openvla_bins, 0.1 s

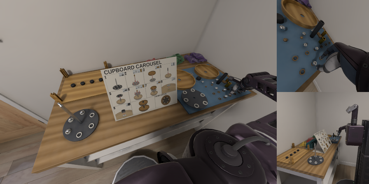R 611 2 608, 0 66 75, 73 -51 45, 15, tips 13 20 105, 13 59 105, 6 37 62, -8 34 55, -18 33 50. Base. Head -26 49. Camera 527, 0 -66 -75

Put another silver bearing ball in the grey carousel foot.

128 129 128 128 128 128 47 128 128 128 128 128 128 128 128 128 128 128 128 128 128 128 128 128 128 128 128
